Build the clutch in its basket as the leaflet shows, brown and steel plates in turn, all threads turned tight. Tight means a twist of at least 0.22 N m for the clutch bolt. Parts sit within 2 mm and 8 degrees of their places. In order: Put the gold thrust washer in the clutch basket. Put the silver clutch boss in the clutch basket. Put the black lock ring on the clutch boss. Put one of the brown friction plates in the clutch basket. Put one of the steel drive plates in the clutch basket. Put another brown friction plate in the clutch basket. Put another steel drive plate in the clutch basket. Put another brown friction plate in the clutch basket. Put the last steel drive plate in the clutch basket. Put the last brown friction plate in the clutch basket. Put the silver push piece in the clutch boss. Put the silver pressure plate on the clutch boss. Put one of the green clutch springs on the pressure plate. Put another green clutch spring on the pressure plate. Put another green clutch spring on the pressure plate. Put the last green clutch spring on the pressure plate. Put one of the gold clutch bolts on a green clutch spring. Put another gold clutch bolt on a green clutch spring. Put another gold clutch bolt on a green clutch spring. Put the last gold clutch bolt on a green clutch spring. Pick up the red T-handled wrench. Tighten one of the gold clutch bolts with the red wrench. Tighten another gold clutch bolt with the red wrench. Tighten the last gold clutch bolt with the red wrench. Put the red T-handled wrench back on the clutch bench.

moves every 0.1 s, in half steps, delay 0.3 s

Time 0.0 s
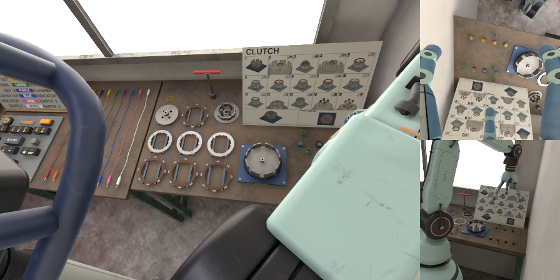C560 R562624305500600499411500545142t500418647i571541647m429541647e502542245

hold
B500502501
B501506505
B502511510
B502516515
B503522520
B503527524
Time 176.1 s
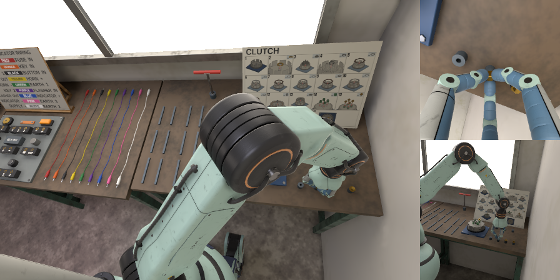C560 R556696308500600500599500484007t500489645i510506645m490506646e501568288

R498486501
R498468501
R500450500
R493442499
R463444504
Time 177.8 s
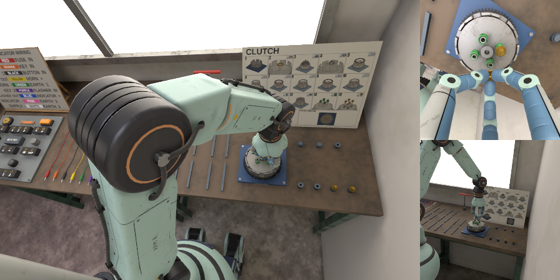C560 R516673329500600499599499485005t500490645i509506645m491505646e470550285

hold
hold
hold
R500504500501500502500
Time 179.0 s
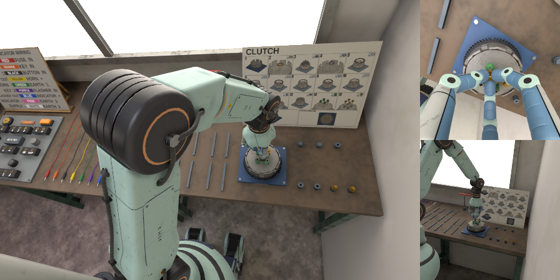C560 R511678337499600500599501485005t500490645i509506645m491505646e471553291

hold
Rt500504498i495496497m505497497
Rt500501499i498499499m502499499
Rt500499500i501501500m499501500
Rt500497500i503502500m497502500
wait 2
Rt500499500m498501500
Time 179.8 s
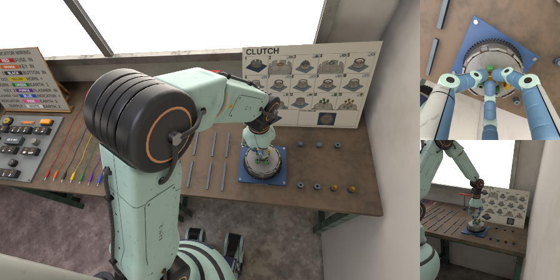C560 R511679337499600500599501485007t500488646i511506645m490505646e471554291

Rt500498501i501501501m498501501
hold
Rt500498501i501501501
hold
R500498500t500498500i502501500m498501500
R500482500
R504468498
R523464487
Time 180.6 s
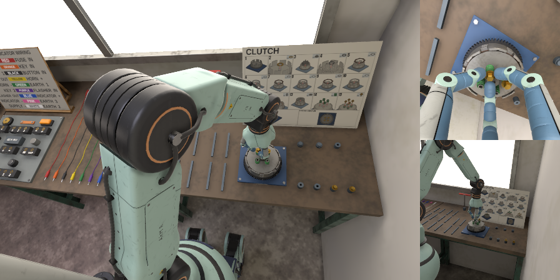C560 R511679337499600500599501485015t500484646i513508646m486508646e471554291

R547470474
R571490463
R587508455
R595518453499500498500
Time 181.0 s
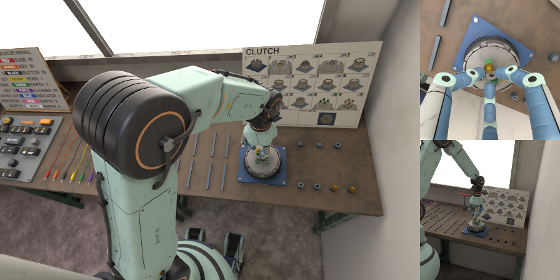C560 R513673336499600500599501485019t500483646i515509646m485509646e470552288

R592520452
R592524452
R592526452
R590528453499502498500
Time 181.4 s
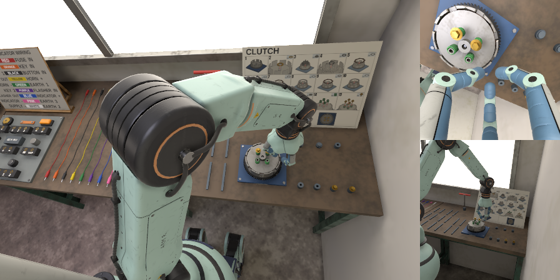C560 R530673327499600500599501485019t500483646i515509646m485509646e478554287

R590532453
R585534456
R580536458
R561534469
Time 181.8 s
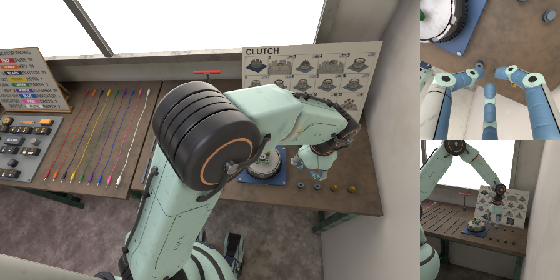C560 R548678317499600500599501485019t500483646i515509646m485509646e491560287

R538530482
R518516490
hold
hold
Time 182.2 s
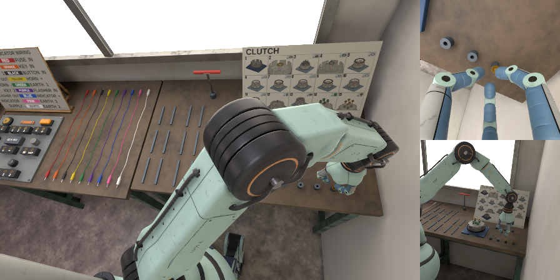C560 R567686307499600500599501484019t500483646i515509646m485509646e504569285

R498500501
hold
hold
R500516500500496500500
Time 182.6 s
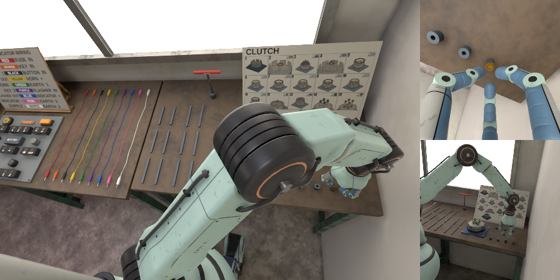C560 R569688306499600500599501484019t500483646i515509646m485509646e505570285

R500534500500494500500
R501538502
R501532502500498500500
R500518500
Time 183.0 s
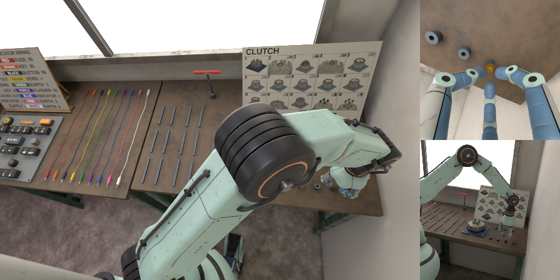C560 R569690306499600500599501486019t500483646i515509646m485509646e506571285

hold
hold
R500500500t500505500i497498500m504498500
hold
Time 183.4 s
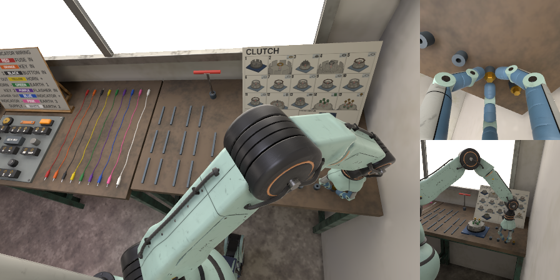C560 R569696306499600500599501488019t500483646i515509646m485509646e509574287

Rm504498500
Rt500499500i496498500m501500500
Rt500503499i497498499m504498498
Rt500506497i494496497m507495496
hold
Ri494497497
Rm505497498
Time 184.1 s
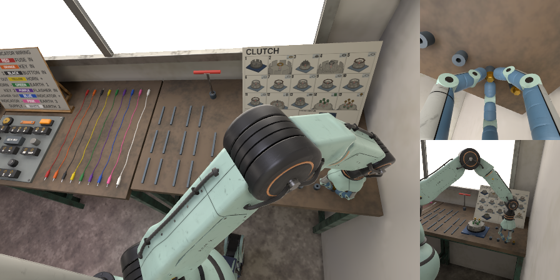C560 R569696306499600500599501488014t500485647i513507647m487508647e509574287

Rt500505498i495498497m506496497
Ri494497497m508496496
Rt500506498
R500502500
R500488500
R500470500
R500452500t500503499i496498498m505497498
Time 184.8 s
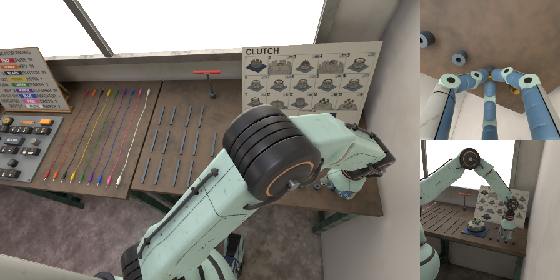C560 R569696306499600500599501488006t500489645i510505645m490506645e508574287

R494442501
R466444512500506500500
R434452525500512500500
R417464532500522500500
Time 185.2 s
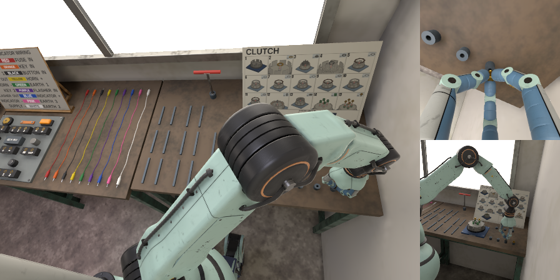C560 R569692306499600500599501488006t500490645i510506645m491506645e506571285

R414472534500530500500t500504498i495497498m505496497
R412478535501534502500t500505497i494496497m506496496
R410480536501534502500t500506497i493496496m507495496
R407482535499534503500
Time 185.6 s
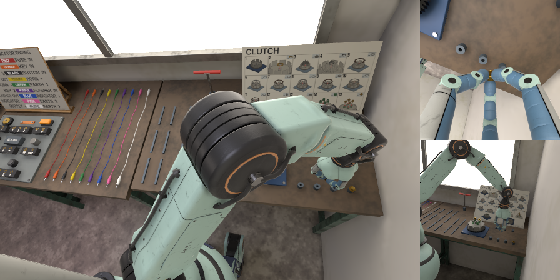C560 R557680311500600500598500479006t500490646i510506645m491506646e495562285

R409484534499532503500m508495496
R410488536501534502500
R412490535501534502500
R415494533501528502500
